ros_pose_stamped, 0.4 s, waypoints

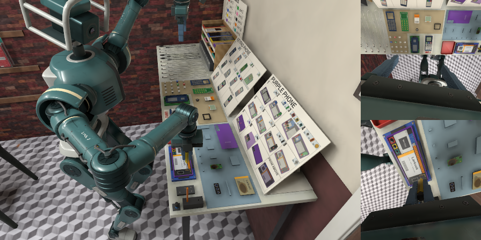R 438 -182 96, 0 0 -100, 99 11 0, 13. L 381 263 401, 0 0 -100, 0 -100 0, 110. Base. Camera 488 -760 776, -9 75 -65, 99 11 -2
right_pose: {position: {x: 0.4380, y: -0.1822, z: 0.0959}, orientation: {x: 0.666, y: 0.746, z: 0.001, w: 0.000}}
right_gripper: {position: 0.0128}
left_pose: {position: {x: 0.3809, y: 0.2633, z: 0.4007}, orientation: {x: 1.000, y: 0.000, z: 0.000, w: 0.001}}
left_gripper: {position: 0.1100}
base: {forward: 0.0000, left: 0.0000, turn_left: 0.000}

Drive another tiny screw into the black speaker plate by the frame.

right_pose: {position: {x: 0.4382, y: -0.1822, z: 0.0979}, orientation: {x: 0.709, y: 0.706, z: 0.001, w: -0.001}}
right_gripper: {position: 0.0000}
left_pose: {position: {x: 0.3814, y: 0.2633, z: 0.4004}, orientation: {x: 1.000, y: 0.000, z: 0.000, w: 0.000}}
base: {forward: 0.0001, left: 0.0000, turn_left: 0.000}
